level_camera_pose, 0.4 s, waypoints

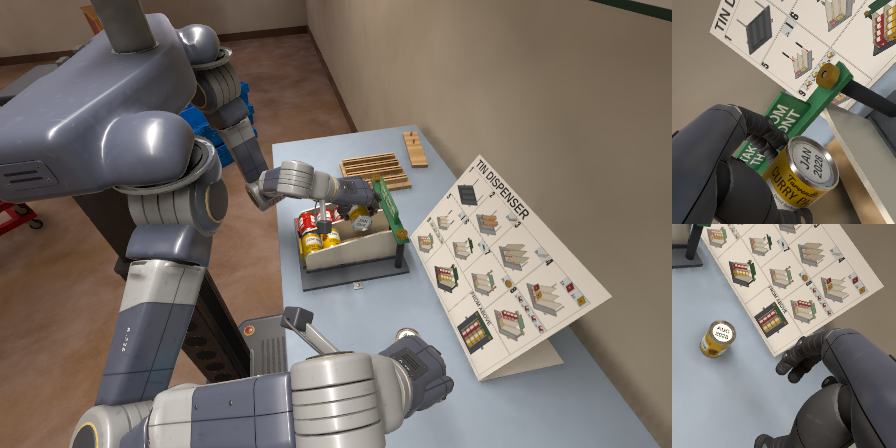R 61 479 169, -1 100 0, 76 1 65, 58, tips 15 10 124, 23 83 125, 7 83 125, -10 40 66, -21 40 60. L 31 561 620, 9 92 39, -97 18 -19, 47, tips 15 -12 124, 24 -75 125, 6 -75 125, -10 -42 56, -22 -42 51. Base. Camera 720, -4 69 72, 100 5 0
R515620292499600500576501565058t500500500i500500500m500500500r500500500l500500500 L508640405509592539403518481047t500500500i500500500m500500500r500500500l500500500 B500500500

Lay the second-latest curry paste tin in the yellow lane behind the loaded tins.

R515620292499600500576501565059m500499500 L508642405509591539403517482033t502477497i499512498m500511497r500501501
